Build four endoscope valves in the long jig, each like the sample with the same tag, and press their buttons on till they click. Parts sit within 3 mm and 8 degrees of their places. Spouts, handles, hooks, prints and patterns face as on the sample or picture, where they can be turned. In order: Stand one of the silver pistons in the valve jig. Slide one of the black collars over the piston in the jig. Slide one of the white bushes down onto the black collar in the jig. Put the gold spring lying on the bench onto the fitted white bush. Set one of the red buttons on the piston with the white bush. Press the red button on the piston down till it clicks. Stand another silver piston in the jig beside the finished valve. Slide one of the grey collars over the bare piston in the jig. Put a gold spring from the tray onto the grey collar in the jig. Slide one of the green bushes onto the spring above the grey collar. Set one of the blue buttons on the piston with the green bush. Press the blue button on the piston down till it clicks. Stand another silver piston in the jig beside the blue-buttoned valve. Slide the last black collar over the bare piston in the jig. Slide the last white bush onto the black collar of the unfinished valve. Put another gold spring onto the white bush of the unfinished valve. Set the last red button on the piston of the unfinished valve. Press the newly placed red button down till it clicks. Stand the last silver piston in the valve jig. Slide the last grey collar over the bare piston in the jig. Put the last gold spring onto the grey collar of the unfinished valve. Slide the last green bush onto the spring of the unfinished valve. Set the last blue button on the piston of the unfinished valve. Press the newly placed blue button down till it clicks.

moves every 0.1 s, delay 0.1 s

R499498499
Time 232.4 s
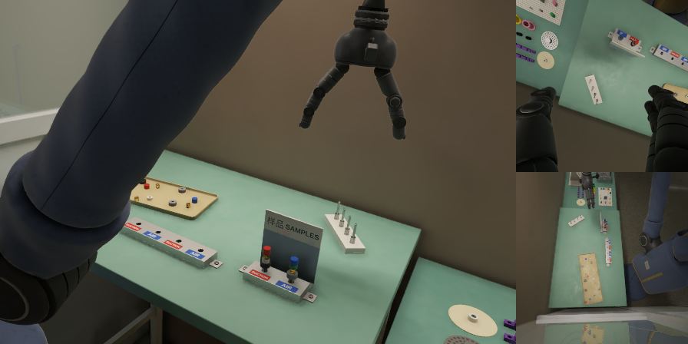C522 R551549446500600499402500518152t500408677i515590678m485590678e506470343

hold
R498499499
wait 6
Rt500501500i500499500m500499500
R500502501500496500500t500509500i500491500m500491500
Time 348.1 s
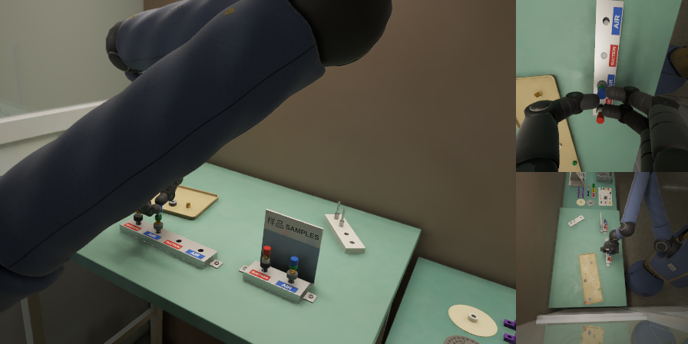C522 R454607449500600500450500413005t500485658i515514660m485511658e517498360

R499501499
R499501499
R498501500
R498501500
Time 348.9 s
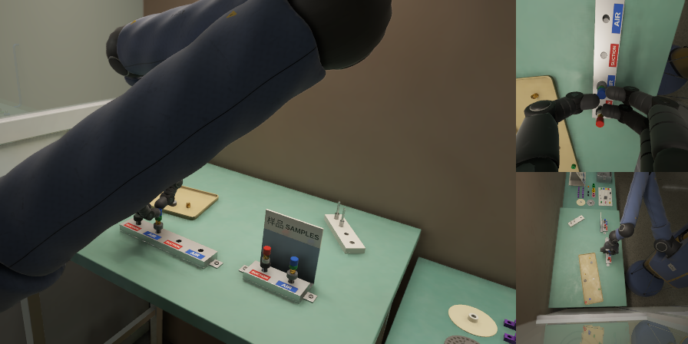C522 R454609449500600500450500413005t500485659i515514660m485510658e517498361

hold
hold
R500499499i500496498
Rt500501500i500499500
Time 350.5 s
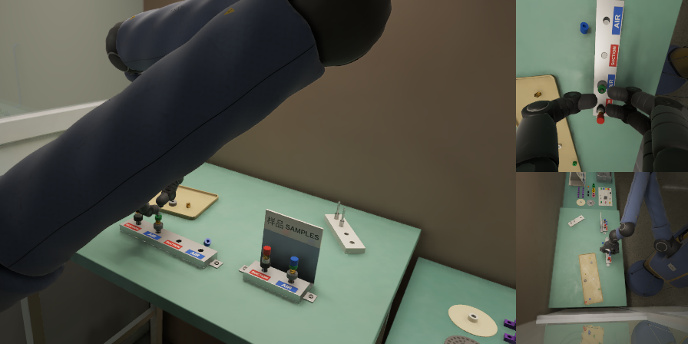C522 R454607449500600500450500413013t500482659i515517660m485517660e517497360

hold
Rt500504500i500496500m500496500
R499499498t500505500i500495500m500495500
Rt500505500
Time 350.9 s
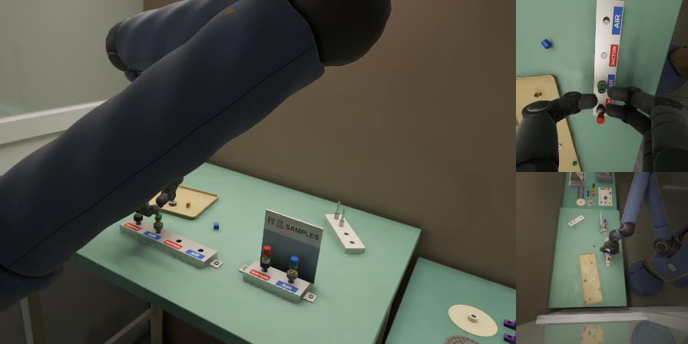C522 R454607449500600500450500413010t500483659i515516660m485516660e517497360

R499499499t500504500i500495500m500495500
Rt500504500i500495500m500495500
Ri500495500m500495500
Rt500504500i500496500m500496500
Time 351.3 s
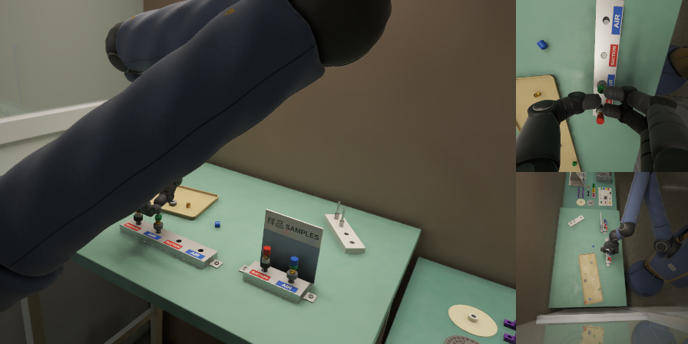C522 R454607449500600500450500413000t500489659i515510660m485510660e517497360

Rt500504497i500497498m500497498
R499499499t500510494i500492496m500492496
R499500499t500515489i500487492m500487492
R499501499
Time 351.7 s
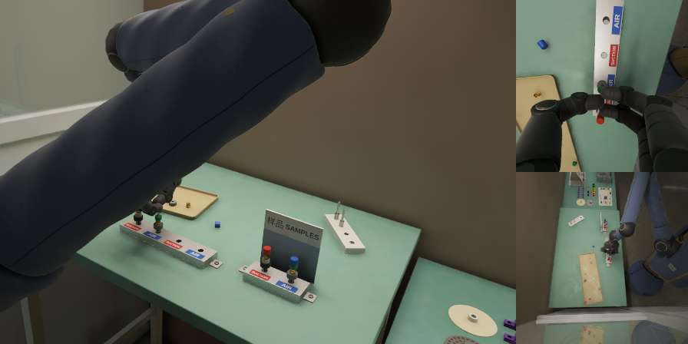C522 R454607449500600500450500413000t500494656i515505658m485505658e517498360

R500502499t500508496i500493497m500493497
R500504499t500503499i500497499m500497499
R499507499t500500501i500500501m500500501
R499508499t500497501i500502501m500502501
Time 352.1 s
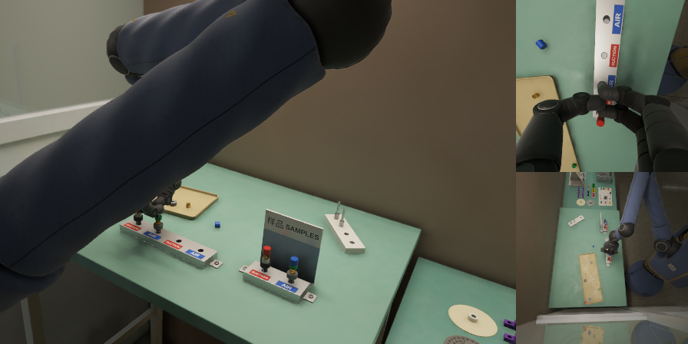C522 R454609449500600500450500413000t500494657i515504658m485504659e518499361

R499507499t500497501i500503501m500503501
R499509498t500504498i500497499m500496498
Rt500511494i500492497m500490494
R500508499t500514493i500489496m500487492
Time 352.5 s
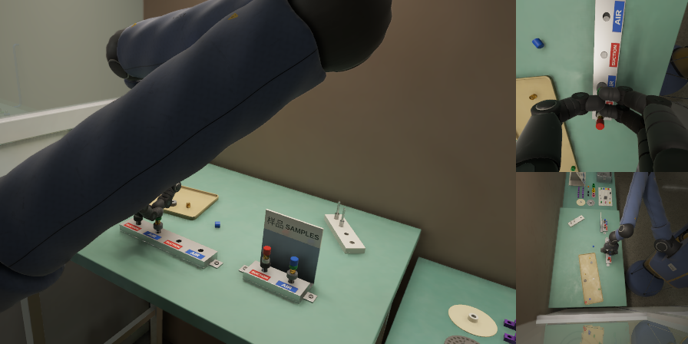C522 R454611449500600500450500413000t500494654i515504656m485505659e518499362

hold
Ri500489497m500489494
hold
R500510499
R500512499
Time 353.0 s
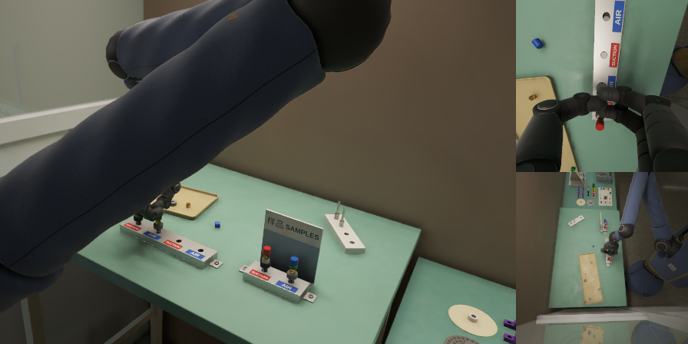C522 R454611449500600501450501414000t500496653i515503655m485503657e518499362

R500513499
hold
hold
R500500499t500510496i500492499m500492496
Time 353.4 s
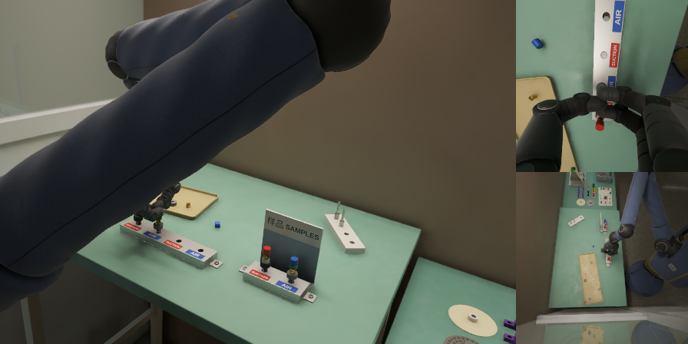C522 R454611449501600501450501414000t500496653i515503655m485503657e518499362

R500490499t500500501i500501502m500501499
R499488499t500489503i500511503m500510501
R498490498t500485504i500514503m500513502
R498494498
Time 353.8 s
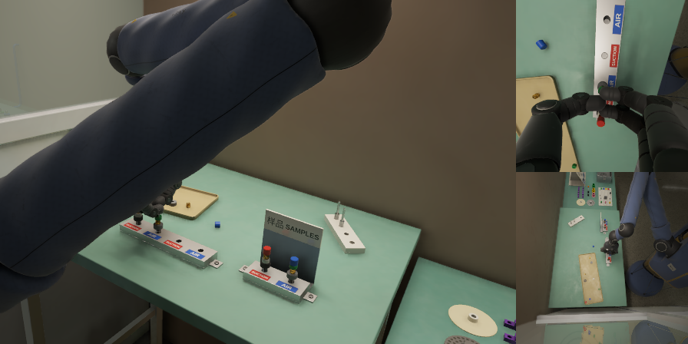C522 R454608449500600500450500413000t500488657i515511658m485511659e517498360

R499497499t500493502
hold
R499500499
R499503499m500501500
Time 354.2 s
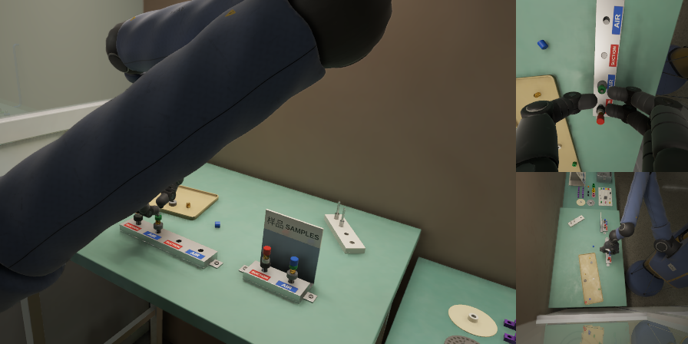C522 R454607449500600500450500413013t500481659i515517660m485517660e517498360

R499505499
R499504499
R499502499
hold
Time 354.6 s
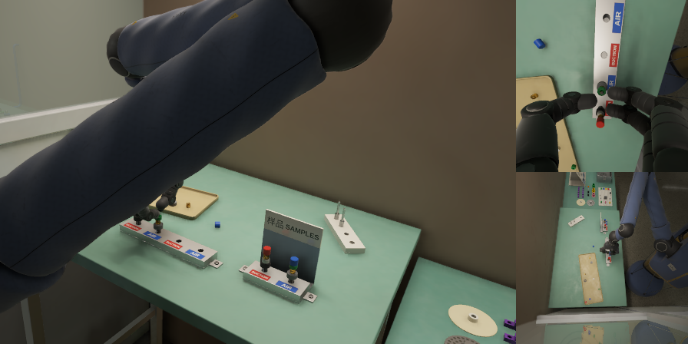C522 R454610449500600500450500413014t500481659i515517660m485517660e518499361

hold
hold
R502499497t500505500i500495500m500495500
R504500496
Rt500501500i500499500m500499500
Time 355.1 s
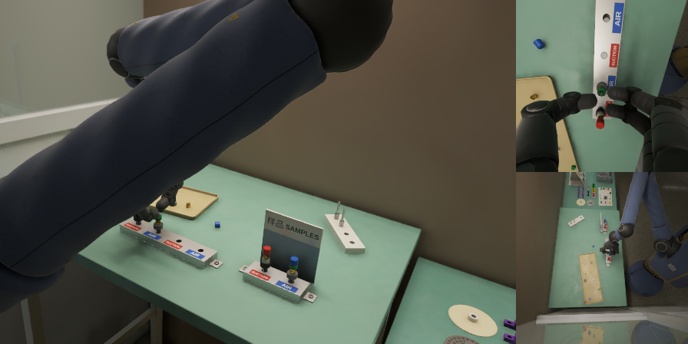C522 R455610449500600500450500413010t500483659i515516660m485516660e519500360

R500498499t500502499i500498499m500498499
R499496499t500499500i500499500
R499495499t500502499i500497499m500497499
R499494499t500503499i500497499m500497499
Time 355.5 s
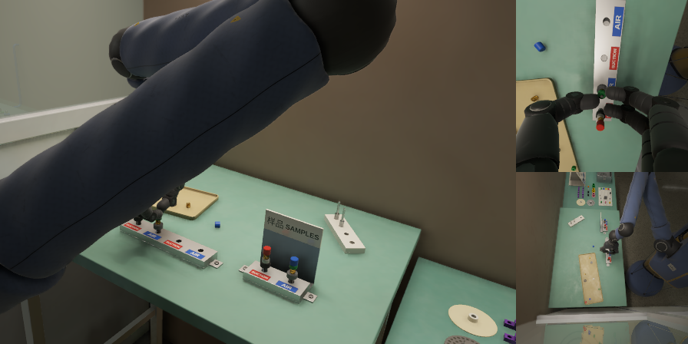C522 R455609448500600500450500413006t500485658i515513660m485513660e518499360

R499493499t500502500i500499500m500499500
R499495499t500501500
Rt500499501m500501501
hold
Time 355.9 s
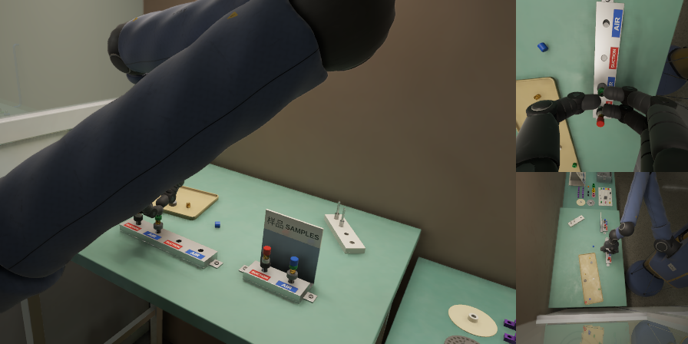C522 R455608448500600500450500413002t500487658i515512660m485512660e518498359

hold
hold
R506494502t500496500i500505500m500505500
R515491508500500499500t500492500i500509500m500509500
R525495515500500496500m500508500
